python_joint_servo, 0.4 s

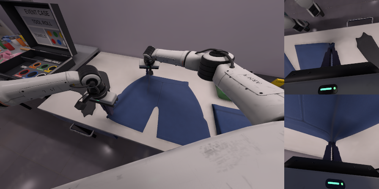R joints 80 19 -96 51 -117 60 -119, 719 -227 868, 46 -16 -87, 32 95 0, 5. L joints 84 28 -96 103 -98 82 -136, 425 87 887, 0 0 -100, 52 85 0, 7. Torso joints 398. Base. Head -15 52. Camera 143 -19 1360, 59 -16 -79, -26 -97 0
right.servo_j([1.390, 0.339, -1.683, 0.890, -2.048, 1.041, -2.080])
right.gripper.move(0.005)
left.servo_j([1.459, 0.488, -1.681, 1.791, -1.704, 1.438, -2.373])
left.gripper.move(0.007)
torso.move(0.398)
base.move(0.000, 0.000, 0.000)
head.move(-0.263, 0.907)

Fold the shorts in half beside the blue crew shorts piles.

right.servo_j([1.425, 0.358, -1.672, 0.918, -2.024, 1.099, -2.077])
right.gripper.move(0.007)
left.servo_j([1.509, 0.458, -1.640, 1.809, -1.646, 1.495, -2.335])
left.gripper.move(0.004)
